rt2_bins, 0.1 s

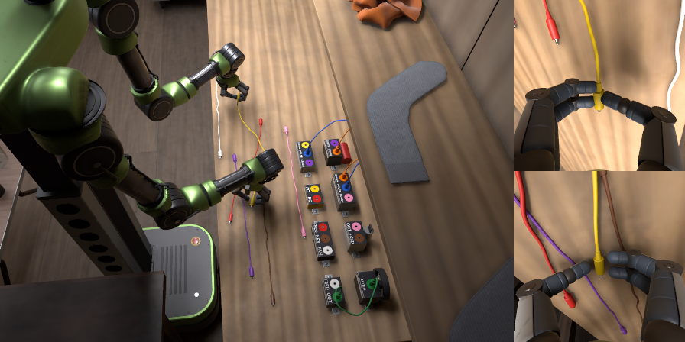R 428 -9 11, 6 -7 -100, 95 -29 8, 21, tips 0 -19 129, 12 18 131, -12 19 130. L 415 462 48, 36 -6 -93, -88 31 -37, 4, tips 0 10 125, 12 -11 129, -12 -11 130. Base. Camera 373 -755 1284, 5 57 -82, 100 -10 0

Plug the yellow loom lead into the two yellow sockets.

0 128 128 126 128 128 128 212 128 128 128 128 128 128 128 128 128 128 128 128 128 128 128 255 128 128 128 128 128 128 128 128 128 128 128 128
